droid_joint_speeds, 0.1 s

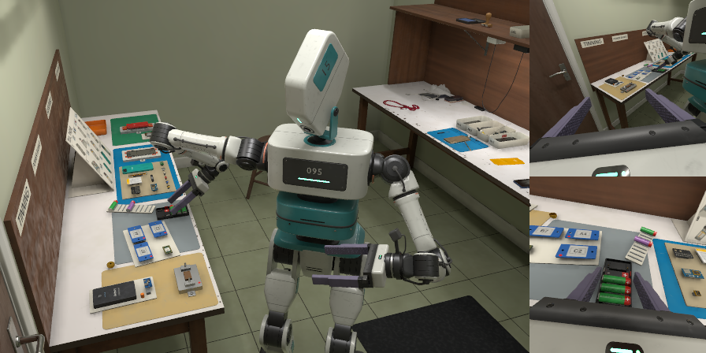R joints 144 77 76 131 127 102 -163, -17 -595 36, 42 -66 -62, -84 -54 0, 76. L joints 34 29 -8 99 110 -89 127, 446 84 234, -6 -97 -22, -100 7 -3, 128. Torso joints 335. Base. Camera 1460 212 1035, -85 -24 -47, -27 96 -1

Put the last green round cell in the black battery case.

[-0.07, -0.56, -0.03, 0.03, 0.06, -0.37, 0.55, 0.38, 0.00, 0.00, 0.00, 0.00, 0.00, 0.00, 0.00, 0.00, 0.000, 0.000, 0.000, 0.00]
